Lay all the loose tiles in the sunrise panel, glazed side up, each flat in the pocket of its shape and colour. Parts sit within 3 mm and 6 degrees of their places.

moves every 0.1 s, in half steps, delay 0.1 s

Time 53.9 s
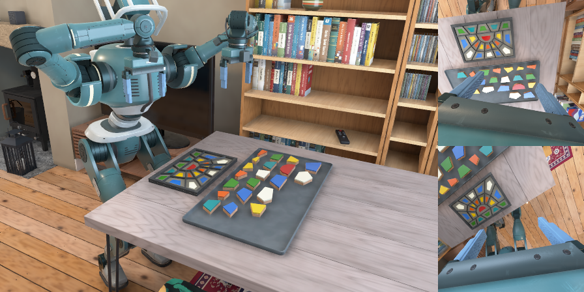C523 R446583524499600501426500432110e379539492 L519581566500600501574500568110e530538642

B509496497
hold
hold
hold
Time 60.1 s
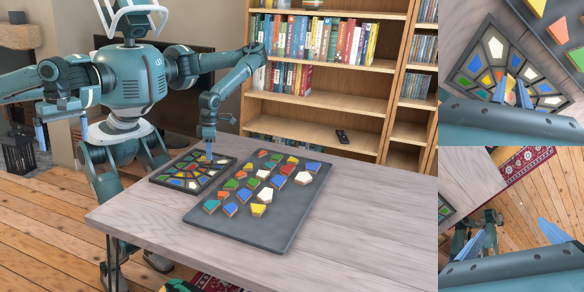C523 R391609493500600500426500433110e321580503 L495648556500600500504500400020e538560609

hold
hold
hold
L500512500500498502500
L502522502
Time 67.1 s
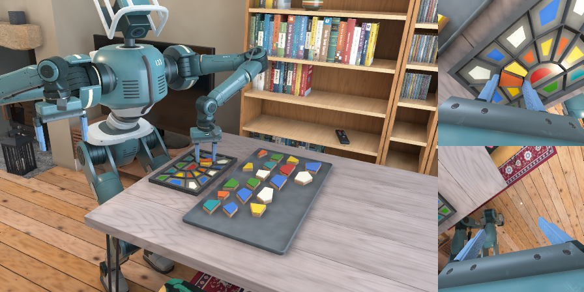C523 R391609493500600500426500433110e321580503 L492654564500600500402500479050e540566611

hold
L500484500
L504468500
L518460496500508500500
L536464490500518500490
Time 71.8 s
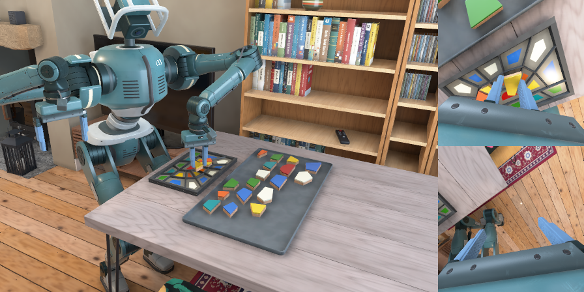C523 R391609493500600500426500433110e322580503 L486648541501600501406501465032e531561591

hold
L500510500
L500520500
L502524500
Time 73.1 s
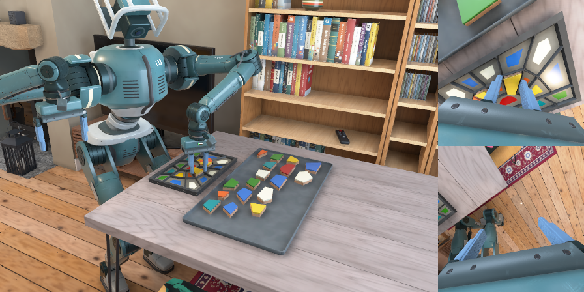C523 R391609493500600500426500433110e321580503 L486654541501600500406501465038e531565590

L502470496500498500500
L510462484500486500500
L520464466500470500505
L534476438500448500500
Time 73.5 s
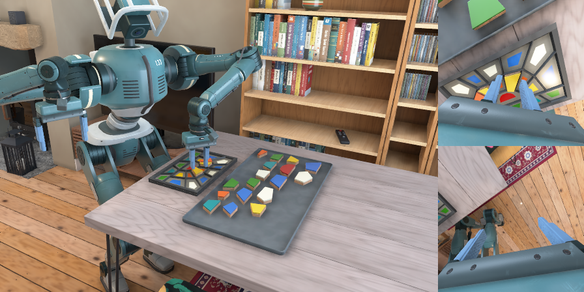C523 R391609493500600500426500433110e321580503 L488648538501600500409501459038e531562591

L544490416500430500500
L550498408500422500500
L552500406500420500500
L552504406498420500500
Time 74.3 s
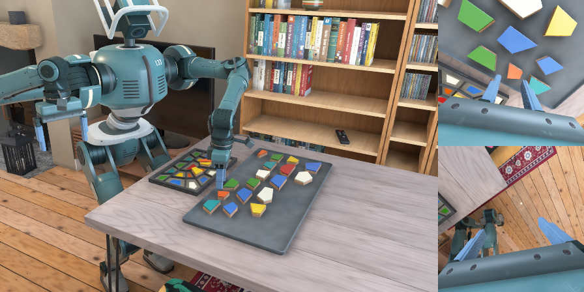C523 R391609493500600500426500433110e322580503 L507647504500600501486501401043e520569575

L504502494
hold
hold
L500518500
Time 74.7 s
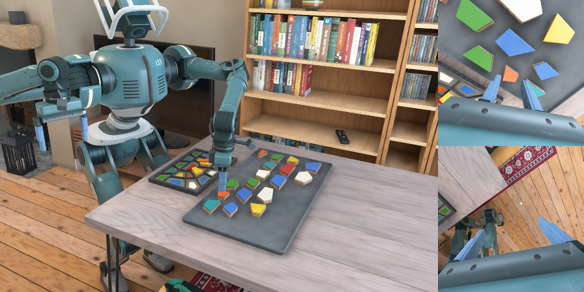C523 R391609493500600500426500433110e322580503 L508648503500600501491501400043e518571573

L500534500
L498536500
L500524500
L500514500
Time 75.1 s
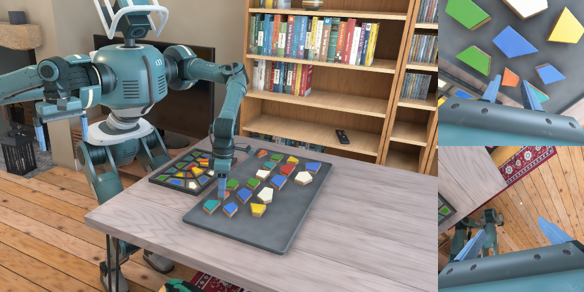C523 R391609493500600500426500433110e322580503 L507654503501600501491501400043e517574573

L500510500
hold
hold
L500500500498500500483
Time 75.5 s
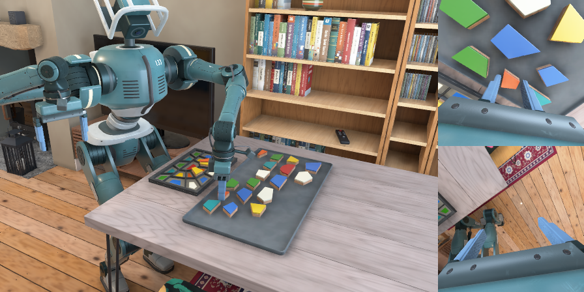C523 R391609493500600500426500433110e321580503 L507655502501600501491501400043e517575572

hold
hold
hold
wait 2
L500482500
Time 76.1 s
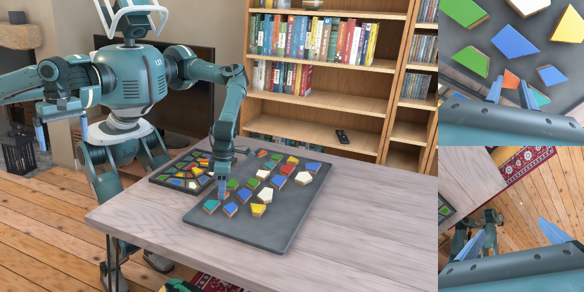C523 R391609493500600500426500433110e321580503 L507655503500600500491500400034e517575573

L500464504500504500500
L494458516500518500500e512462516
L486462534502538500500
L478474560502566500500
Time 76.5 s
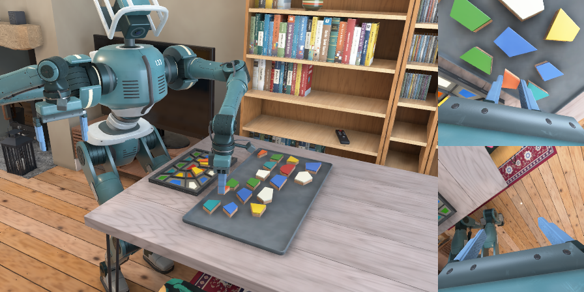C523 R391609493500600500426500433110e321580503 L507649504501600500485500401034e519570574

L470488582500590500500
L464498592500602500500
L462500592502604500500
L464500592502604500500
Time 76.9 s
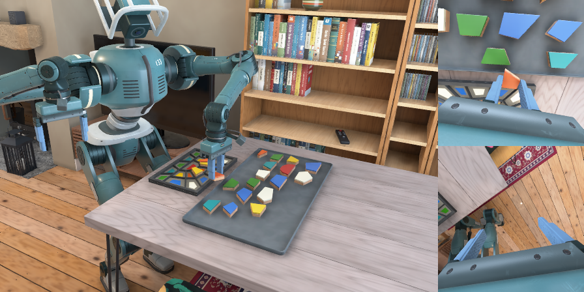C523 R391609493500600500426500433110e321580503 L501646520501600499431500428034e527564585

L464500592500604500500
L464506592502602500500e524490546
L466510586502596500500e516492536
L474512566502574502500
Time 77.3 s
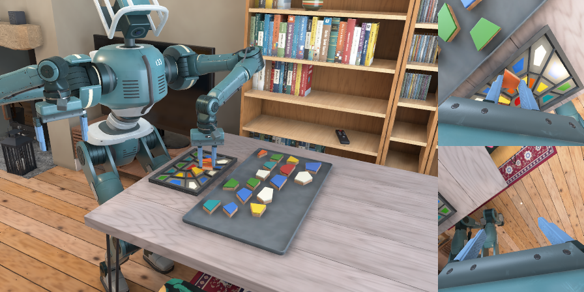C523 R391609493500600500426500433110e321580503 L493646540501600499400501496034e534562596

L484512542502546502500
L492508520502522500500
hold
L500500500500500500500
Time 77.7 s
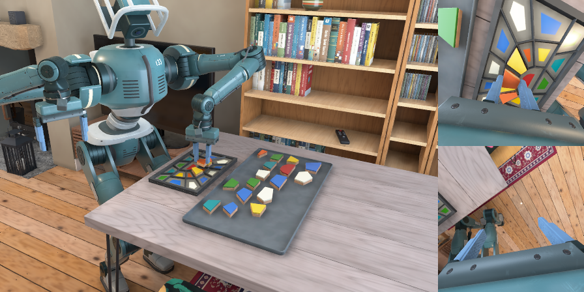C523 R391609493500600500426500433110e321580503 L489648550500600500406500535034e536563600

hold
L500502500
L500512500
L500522500
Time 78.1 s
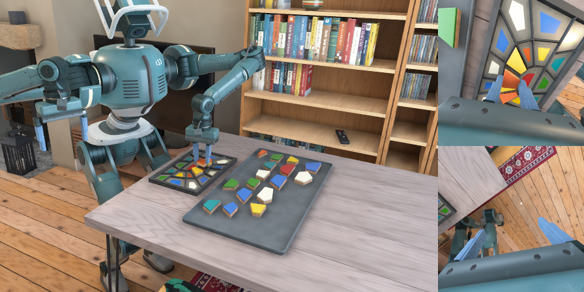C523 R391609493500600500426500433110e321580503 L489649550500600500406500535034e536563600

L500522500
L500520500
L500514500
L500510500500500500510
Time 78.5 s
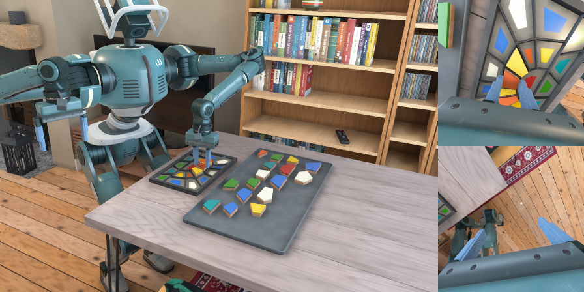C523 R391609493500600500426500433110e321580503 L489653550500600500406500535034e536565599

L500504500500500500506
hold
hold
hold
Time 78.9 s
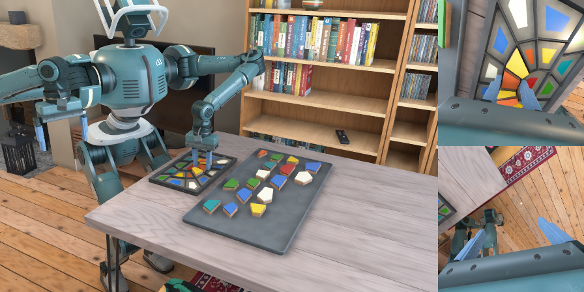C523 R391609493500600500426500433110e321580503 L489654550500600500406500535040e536566599

hold
L500484500
L504470500500502500500
L520462508500510500500
L542464516500520500520
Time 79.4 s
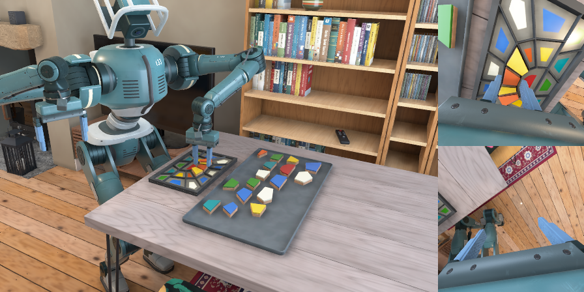C523 R391609493500600500426500433110e321580503 L490650550500600500407500537040e536564600

L576476528500534500500
L604490536500546500500e524496594
L618498542500552500500e520502600
L620500540500554500500e514508594
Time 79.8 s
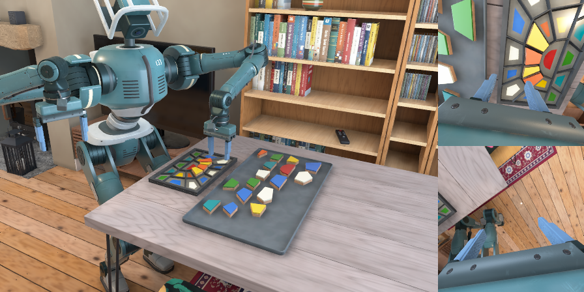C523 R391609493500600500426500433110e321580503 L508646556499600500420500560060e540562615

L618502540500556500500e508514584
L618502542500556498500e502514572
L618500542500554498500e498510560
L618500542500554498500
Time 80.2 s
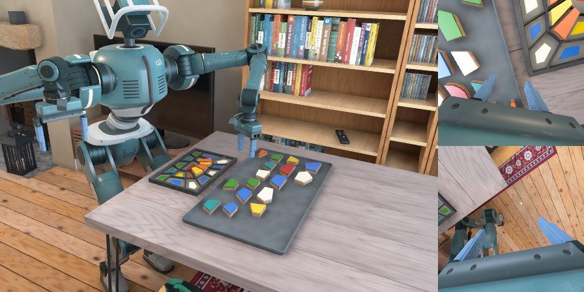C523 R391609493500600500426500433110e321580503 L533646566499600500450500587060e542565634

L616502540500554498500
L608506538502552500500
L582510530502540500500
L552512518500526498500
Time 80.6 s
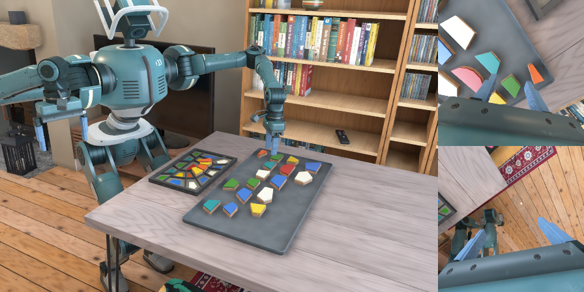C523 R391609493500600500426500433110e322580503 L557647574499600501486499599060e542568643

L524508508
L508502502
hold
hold
L500516500
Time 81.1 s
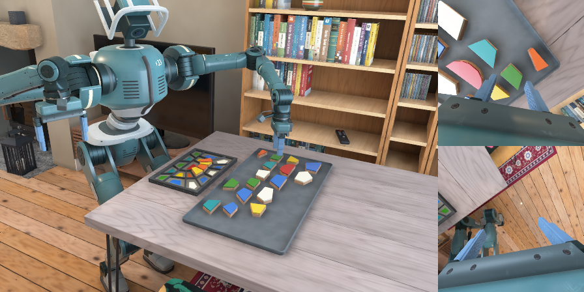C523 R391609493500600500426500433110e322580503 L562648576500600501494499600060e542569644

L500532498
L500534500
L500524500
L500516500
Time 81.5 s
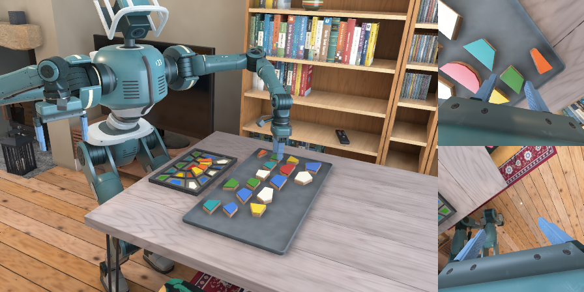C523 R391609493500600500426500433110e322580503 L562653576500600501493499600060e542571643

L500510500
hold
hold
L500500500500500500483
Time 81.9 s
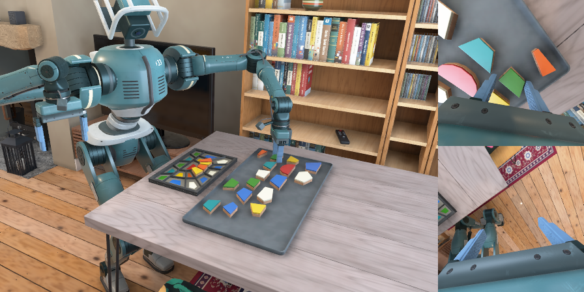C523 R391609493500600500426500433110e322580503 L562656576500600501493499600060e542572642

hold
hold
hold
hold
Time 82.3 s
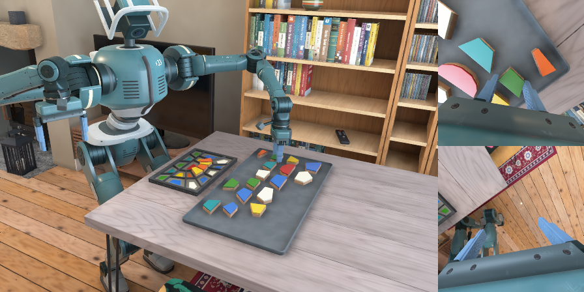C523 R391609493500600500426500433110e322580503 L562656576500600501493499600052e542572642

hold
L498482500
L496464498e498484506
L478458490e498480502
L454462482e498480498
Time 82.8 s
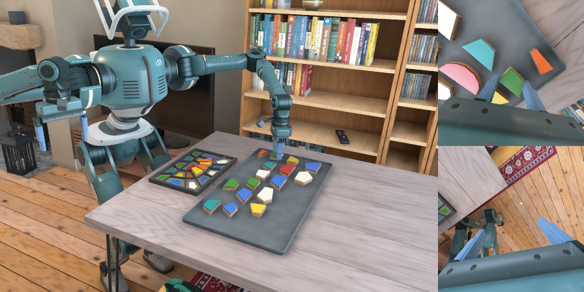C523 R391609493500600500426500433110e322580503 L562652576500600500494500600051e542570643

L418476468e500482484
L388488454500502500500
L372496449
L372500447
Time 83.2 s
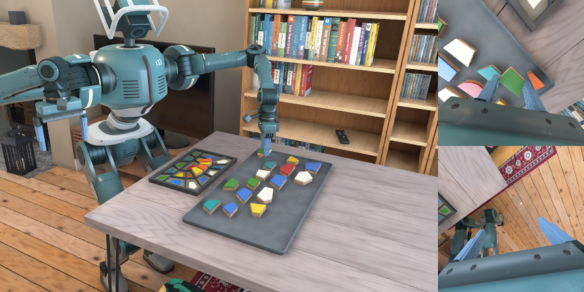C523 R391609493500600500426500433110e321580503 L545646569500600501494499600051e542566639

L372500447e500486424
L372500449e494484412
L372500449e486488400
L372500449e478492394
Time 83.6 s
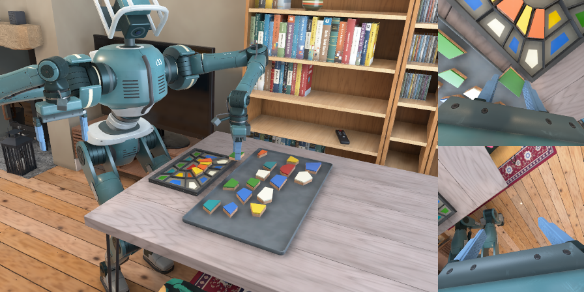C523 R391609493500600500426500433110e321580503 L518646557501600500494500600051e542563623

L372500449e470494392
L374500449e458498388
L374500449e448502388
L374500449e438506392
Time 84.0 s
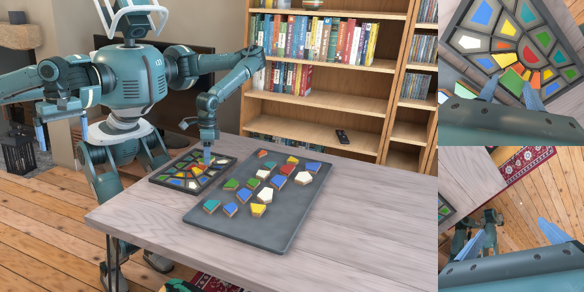C523 R391609493500600500426500433110e322580503 L490646546501600500494500600051e535562599

L374502449e426506396
L380508452
L410510464
L444512476
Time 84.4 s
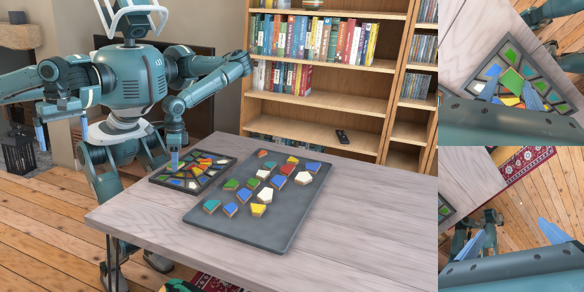C523 R391609493500600500426500433110e322580503 L463647535501600501494500600051e519564576

L476508488
hold
L500500500
hold
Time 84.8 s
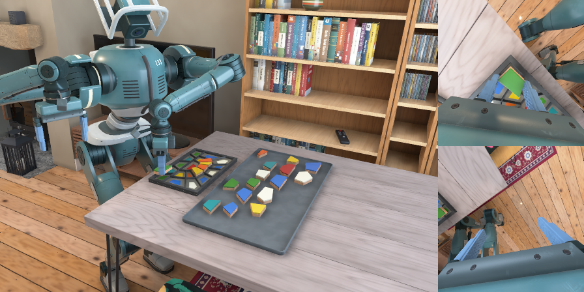C523 R391609493500600500426500433110e322580503 L456649532500600500494500600051e514566570

hold
hold
L502510500
L502520500
L502524500
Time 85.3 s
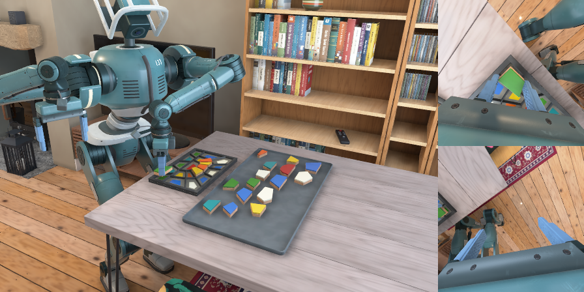C523 R391609493500600500426500433110e321580503 L456650532500600500494500600051e514566570

L500520500
L500514500
L500508500498500500510
L500504500500500500506
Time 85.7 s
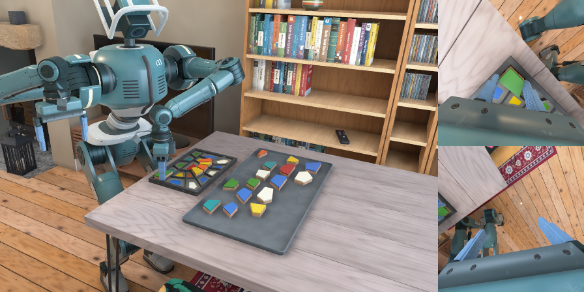C523 R391609493500600500426500433110e321580503 L456654532500600500494500600053e513569570

hold
L500500500500500500500
hold
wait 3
L500484500
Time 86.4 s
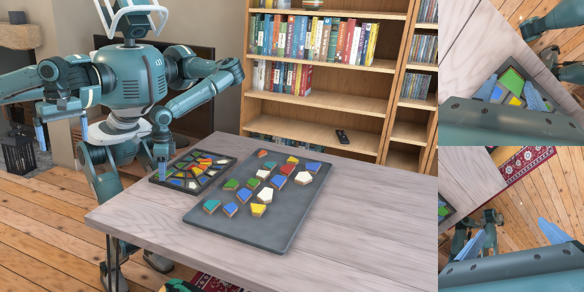C523 R391609493500600500426500433110e321580503 L456654532500600500494500600057e513569570

L504470500
L520462496500510500500
L540464490500520500513
L574476484500536500500
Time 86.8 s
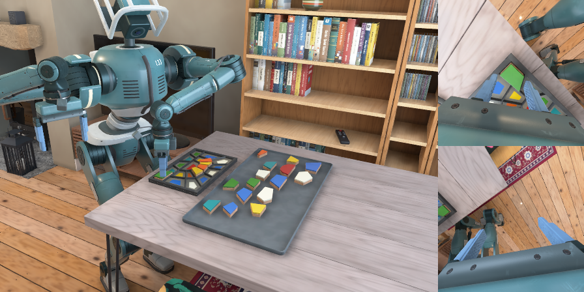C523 R391609493500600500426500433110e321580503 L457649532500600499497501600057e515566571

L602490478500550500500
L614498478500556500500
L614500476500556498500
L614500476500556498500
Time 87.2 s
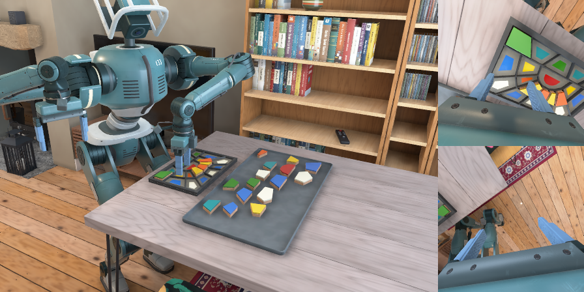C523 R391609493500600500426500433110e321580503 L477646527500600500529501596070e524566581

L614500476500558498500e526508534
L614500476500558500500e518506524
L606502478502554500500e514512520
L580508484500540498500
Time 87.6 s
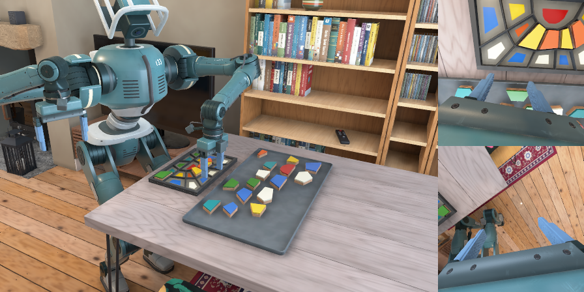C523 R391609493500600500426500433110e321580503 L502646522500600500566500575070e530568588

L550510490500526498500
L522506494500514498500
L506502498
hold
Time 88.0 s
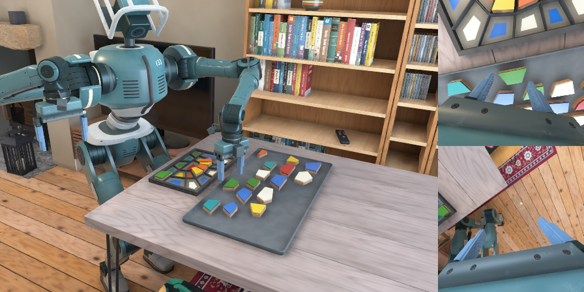C523 R391609493500600500426500433110e321580503 L514647520500600501581499559070e531571590

hold
hold
L500518498
L498534498
L498534500
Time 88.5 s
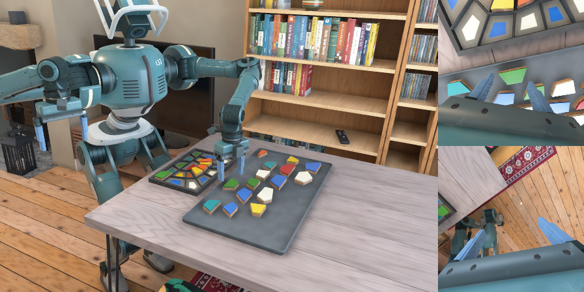C523 R391609493500600500426500433110e321580503 L514649520501600500581499559070e531572589

L500522500
L500516500
L500510500
hold
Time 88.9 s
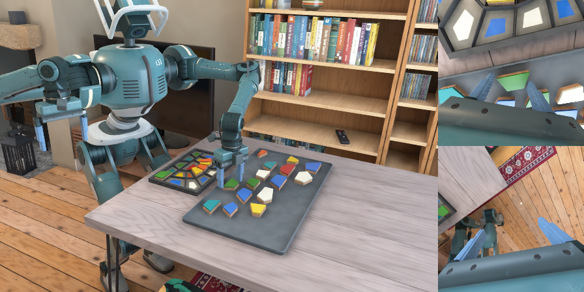C523 R391609493500600500426500433110e321580503 L514655520501600501581499559070e531575588

hold
L500500500500498500484
hold
hold
hold
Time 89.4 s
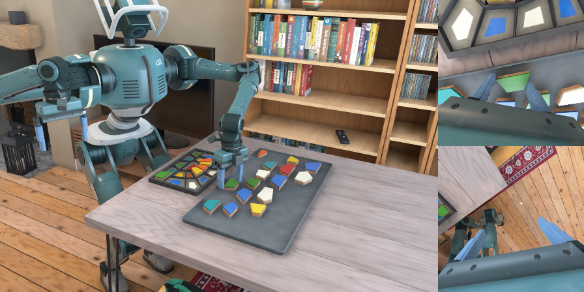C523 R391609493500600500426500433110e321580503 L514655520501600500580499560063e531575588

hold
hold
L500482500500502500490
L498466500500498500500
L492458506500484500500
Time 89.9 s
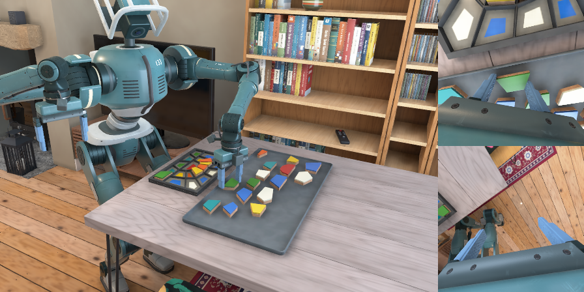C523 R391609493500600500426500433110e321580503 L514654520501600501581499559062e531575589

L484462516500466500500
L472472528500438502500
L458486538502416502500e506474516
L454496542502406500500
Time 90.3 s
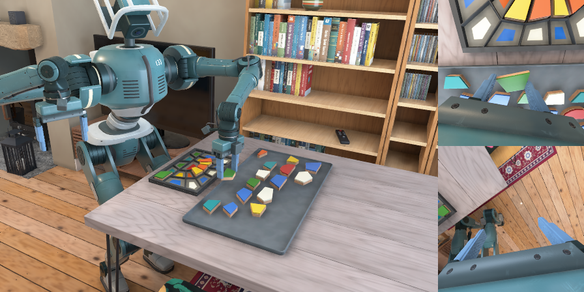C523 R391609493500600500426500433110e321580503 L511646523500600500562500578062e532570591

L454500542500404500500
L454500544500402500500
L454500542500402500500
L452500542502402502500e500478508
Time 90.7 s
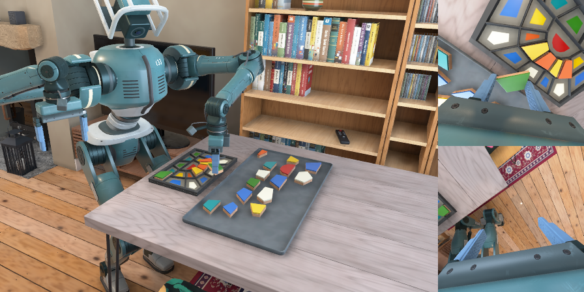C523 R391609493500600500426500433110e321580503 L501645532500600500496500600062e533565595

L454500542502402502500e498480504
L454500542500402500500e498482504
L454500542500404500500
L454500540500404500500
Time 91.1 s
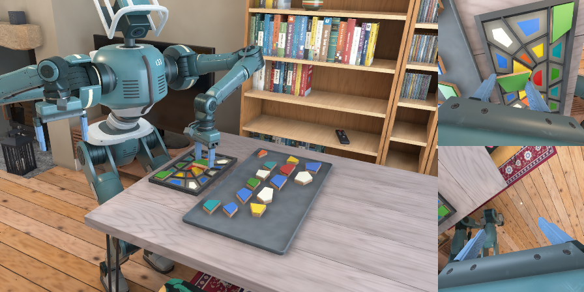C523 R391609493500600500426500433110e321580503 L490645541500600500431499572062e533561596

L454500540502402500500
L454500542500402500500
L454500542500402500500
L454504542500404500500e488490484
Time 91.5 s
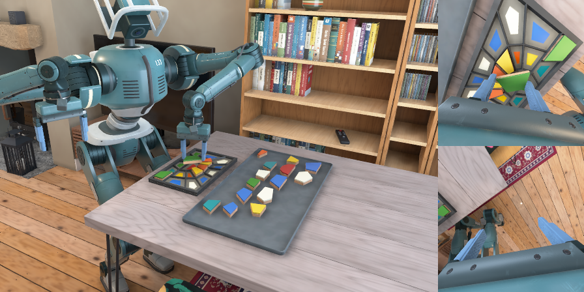C523 R391609493500600500426500433110e322580503 L480645550500600500400500509062e532559595

L456508538500410500500e486490480
L468512530500430500500
L480512518502454502500
L490508508502478502500
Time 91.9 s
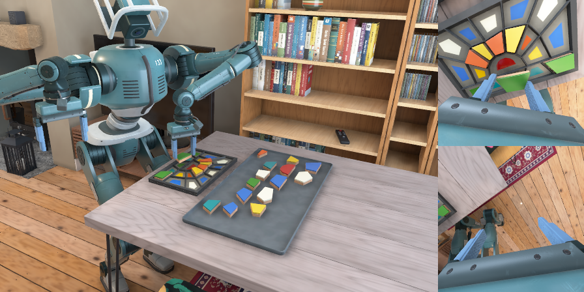C523 R391609493500600500426500433110e322580503 L471647558500600500414500449062e530558591

hold
hold
hold
L500510500
